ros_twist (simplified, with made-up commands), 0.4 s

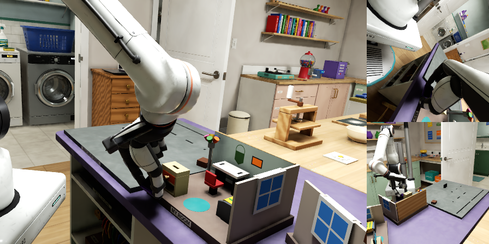R 405 72 54, 27 23 -93, -64 77 1, 25, tips 21 35 176, 21 97 178, 9 64 89, -14 61 79, -31 60 72. Base. Camera 459 -566 378, 1 97 -26, 100 1 10

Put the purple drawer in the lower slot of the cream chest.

twist: {linear: {x: -0.019, y: -0.015, z: 0.013}, angular: {x: 0.07, y: -0.05, z: 0.10}}
gripper: {position: 0.010}
thumb: {thumb_x: 0.000, thumb_y: 0.000, thumb_z: 0.000}
index: {index_x: 0.000, index_y: 0.000, index_z: 0.000}
middle: {middle_x: 0.000, middle_y: 0.000, middle_z: 0.000}
ring: {ring_x: 0.000, ring_y: 0.000, ring_z: 0.000}
little: {little_x: 0.000, little_y: 0.000, little_z: 0.000}
cmd_vel: {linear: {x: 0.000, y: 0.000}, angular: {z: 0.000}}
